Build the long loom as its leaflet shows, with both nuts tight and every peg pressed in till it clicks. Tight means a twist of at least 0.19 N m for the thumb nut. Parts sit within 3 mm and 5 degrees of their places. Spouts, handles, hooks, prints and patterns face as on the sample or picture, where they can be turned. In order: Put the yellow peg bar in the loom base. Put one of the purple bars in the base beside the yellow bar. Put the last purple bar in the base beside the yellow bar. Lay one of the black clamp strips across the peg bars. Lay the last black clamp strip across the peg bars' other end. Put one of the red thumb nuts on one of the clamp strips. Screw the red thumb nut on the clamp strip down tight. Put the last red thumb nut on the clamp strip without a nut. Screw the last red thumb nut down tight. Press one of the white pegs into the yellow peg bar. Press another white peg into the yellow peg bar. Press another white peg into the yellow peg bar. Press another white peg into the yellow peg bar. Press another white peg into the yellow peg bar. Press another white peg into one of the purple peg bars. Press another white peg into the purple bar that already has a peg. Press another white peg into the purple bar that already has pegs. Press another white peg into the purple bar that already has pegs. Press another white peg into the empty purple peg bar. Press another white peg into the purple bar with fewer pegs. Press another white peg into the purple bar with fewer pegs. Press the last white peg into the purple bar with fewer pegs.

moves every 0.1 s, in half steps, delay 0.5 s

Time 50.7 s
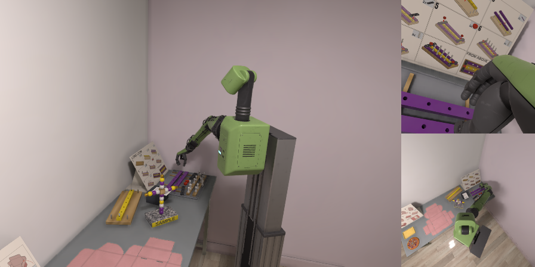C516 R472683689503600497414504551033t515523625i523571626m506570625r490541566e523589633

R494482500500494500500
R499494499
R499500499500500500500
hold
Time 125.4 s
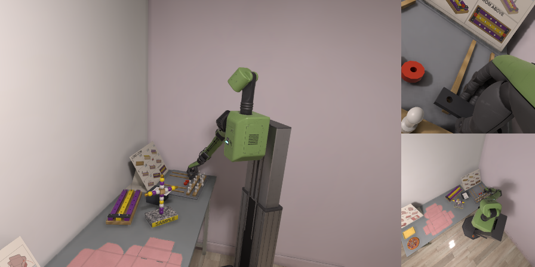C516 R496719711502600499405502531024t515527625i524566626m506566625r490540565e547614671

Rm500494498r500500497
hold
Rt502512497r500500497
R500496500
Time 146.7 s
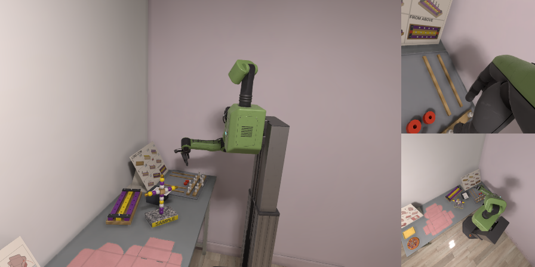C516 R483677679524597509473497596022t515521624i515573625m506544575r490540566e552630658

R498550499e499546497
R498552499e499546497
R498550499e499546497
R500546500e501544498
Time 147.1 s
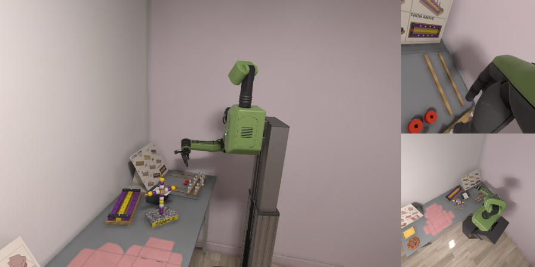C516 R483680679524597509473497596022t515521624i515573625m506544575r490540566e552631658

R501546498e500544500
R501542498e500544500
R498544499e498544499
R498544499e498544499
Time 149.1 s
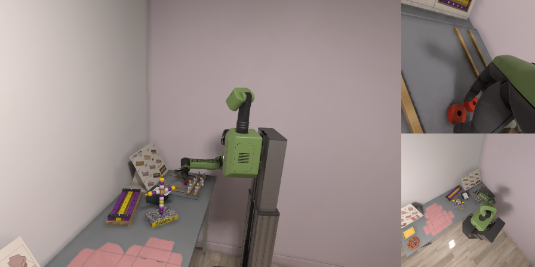C516 R483715679524597509470499595022t515521624i515573625m506544575r490540566e553665657

Rt500504500
Rt500501500i499500500
Rt500505499i500495499m500500499r500500499
Rt501509498i501491498m500500497r500500497
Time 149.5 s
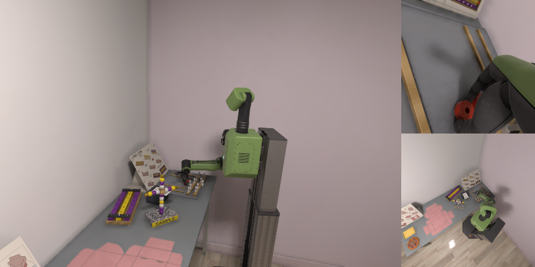C516 R483719679524597509465500594016t515526624i516569625m506544575r490540566e555665657

Rt501511497i502489497
Rm500500497r500500497
R500498500t501512497i501489497m500500497r500500497
R500486500503506499500m500500497
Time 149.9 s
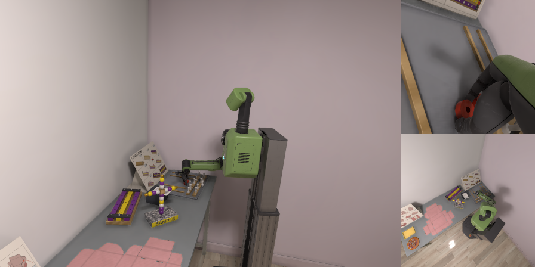C516 R483719679524597509465500594013t515527625i515568626m506544575r490540566e555665657

R500472500503512499500t501511497m500500497r500500497
R500460500504518500500
R498452499505520503500m500500497r500501497
R487452490
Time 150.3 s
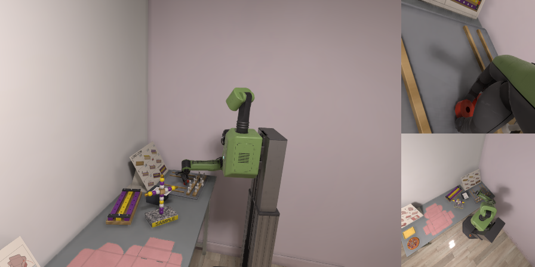C516 R483719679524597509465500594011t515529624i516567625m506544571r490540563e555665657

R472456481497500501500m500500497r500501498
R446464466491482499500
R421470449487464499500m500501498r500501499
R410474440485452498500
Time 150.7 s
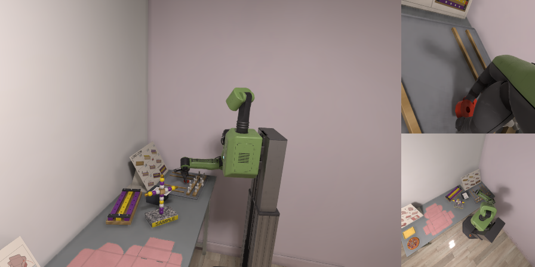C516 R483712679524597509474498597011t515529624i515567625m506544568r490540559e553665657

R406476438487448499500
R405476437488448500500m500501499r500501499
R403476436491450499500
R403478436493450500500
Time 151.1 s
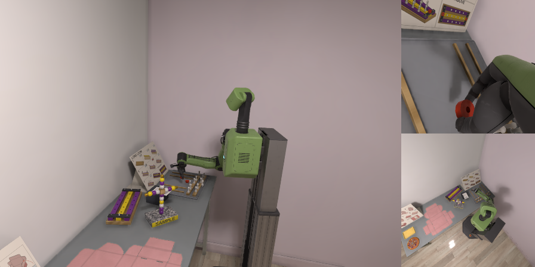C516 R474703673523597507468501595011t515529624i515567625m506544565r490541557e546665656

R403480436495450501500
R403482436496452502500
R402486438499452502500
R399496443501452503500
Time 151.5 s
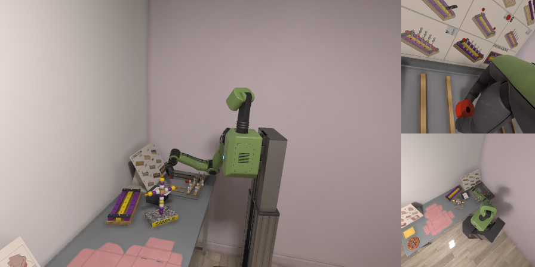C516 R453698660522597506435510575012t515529624i515567625m506545563r490542556e532670646

R397506446504454505500
R397520454505458508500
R399532462508462510500
R408540471509466512500
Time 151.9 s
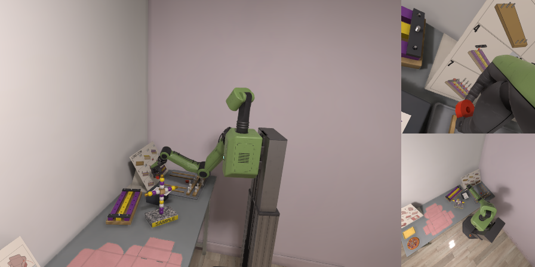C516 R432694646519598510412512546012t515529624i515567625m506545563r490543556e515670634

R418540477509472512500
R443530483508480510500
R465518489505488508500
R484510495501494505500
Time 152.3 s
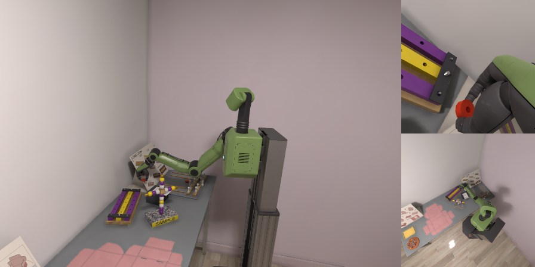C516 R409696636511598518401508514012t515529624i515567625m506545563r490543556e500664623

R496504500501498503500
hold
hold
R501506498
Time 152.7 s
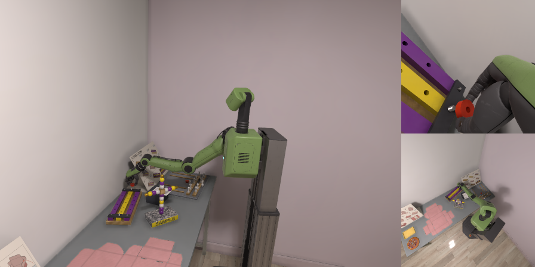C516 R393703632500597525400501495012t515529624i515567625m506545563r490543556e490656617

R502512497t500511497
R504516498
R503516499
R500512500
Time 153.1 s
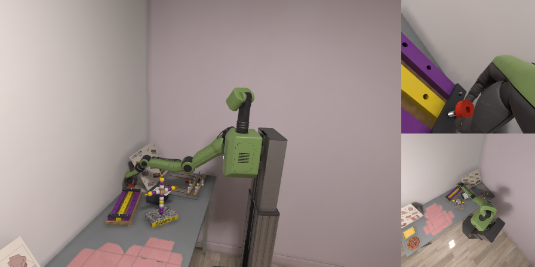C516 R391704631498597525400500493012t515529624i515567625m506545563r490543556e489655616

hold
hold
hold
R503500499503498499500
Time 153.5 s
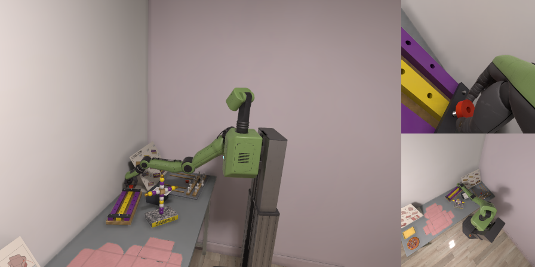C516 R392706631498597525400499493012t514529624i515567625m506545563r490543556e489655616

R504494498504494500500t505511497
R504494498510488506500
R505494496516480509500
R505496496516480509500t501511497
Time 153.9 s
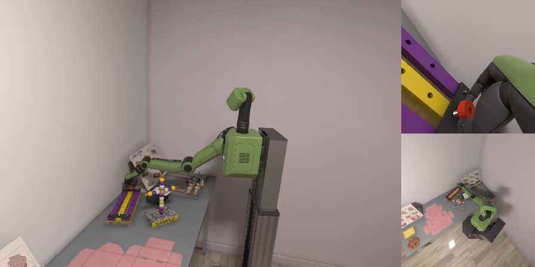C516 R392706631498597525400499493012t512529624i515567625m506545563r490543556e489655616

R502498497512486507500
R501500498507492504500
hold
hold
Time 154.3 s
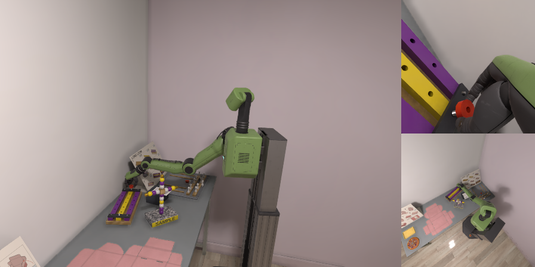C516 R392705631493595530401497486012t516529624i515567625m506545563r490543556e491657616

R500500500493506496500
R499500502488512493500
R496498502488514493500
R499500502488514493500
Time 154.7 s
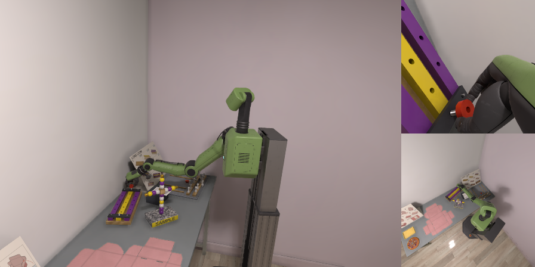C516 R392705630486592537403494477012t516529624i515567625m506545563r490543556e495661615

R499508502t500511497
R500514500
hold
R500504500
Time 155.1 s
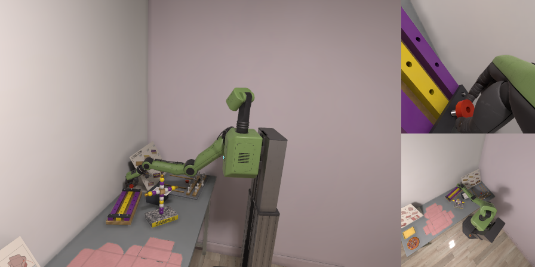C516 R392705630491594533402496483012t515529624i515567625m506545563r490543556e493660615

hold
hold
R500498500t500508498i501491498
Rt500503500i500497500
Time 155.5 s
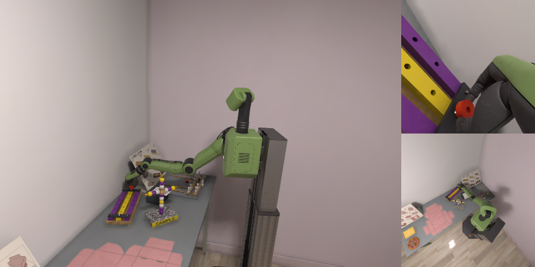C516 R392707630495596529401498488012t515529624i515567625m506545563r490543556e491657616

R500498500t500499500i500501500
R500498500498502499500t500498500i500502500
R500498500495508501500t500497500i500503500
R499498502490514501500t500496500i500504500
R498498503481524501500t500495500i500503500m500499502r500499502
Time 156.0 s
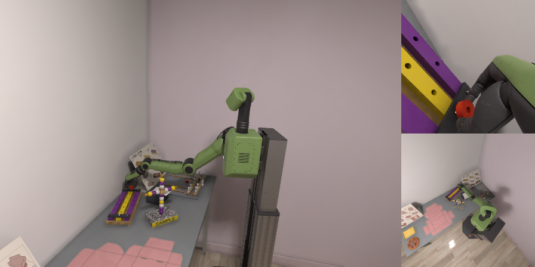C516 R392707631495596529401498488012t514529624i515567625m506545563r490543556e491657616

R497498505474534501500m500499505r500499505
R497498505471538502500m500500506r500499505
R497498505474538501500m500500506r500499506
R498498503479530500500t501499500m500500505r500499505
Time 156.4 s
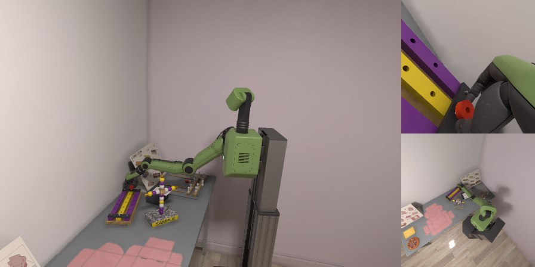C516 R392707630495596526400497492017t514526624i515570625m506545563r490543556e491657616

R499498502487520499500m500499504r500499504
Rm500499504
Rm500500502r500500501
R500500500500500500500r500500501
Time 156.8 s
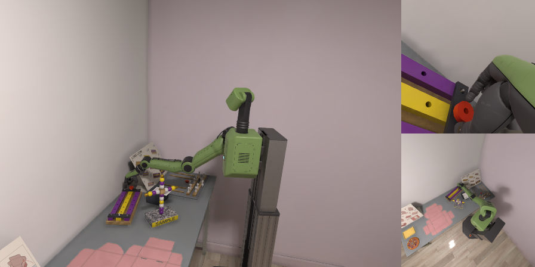C516 R392707631499600508402498518022t514522624i515572625m506545568r490541561e489655617

Rm500500501
Rt500504500i500496500
Ri500495500
Rt500504500
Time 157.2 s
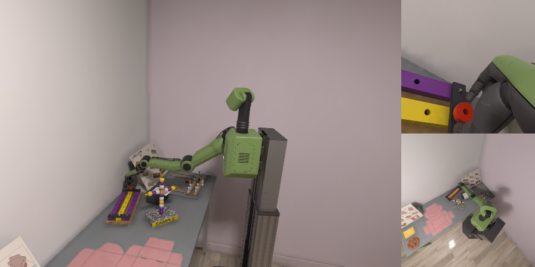C516 R391706631500600500405500530022t515521624i515572625m506543574r490540565e488653617

Rt500499500i500495500
Ri500495500
Ri500495500
Rt500503499i500497499
Rt500508499i501494498m500500498r500500498
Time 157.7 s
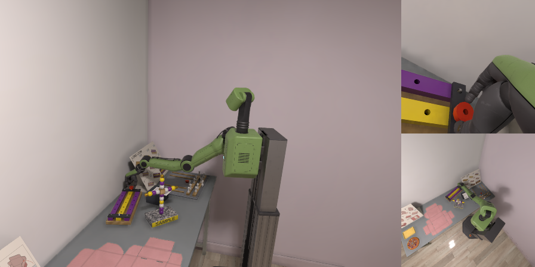C516 R391706631500600500405500530017t515524624i515569625m507543574r490540566e488653617

Rt500507499m500500497r500500497
hold
Ri501494498m500500497r500500497
Rt501506499m500500497r500500497
Ri501493499m500500497
Rt501507499i501493499m500500497r500500497
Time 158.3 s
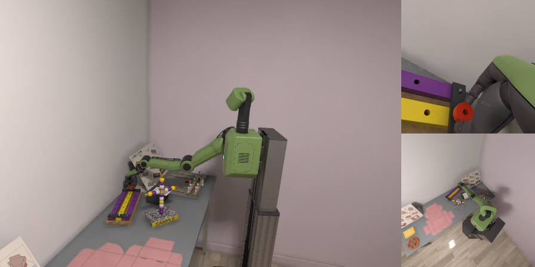C516 R391706631500600500405500530016t515524624i515566625m507543574r490540566e488653617

Rm500500497
Rm500500497r500501498
Ri501492498m500500497r500501498
hold
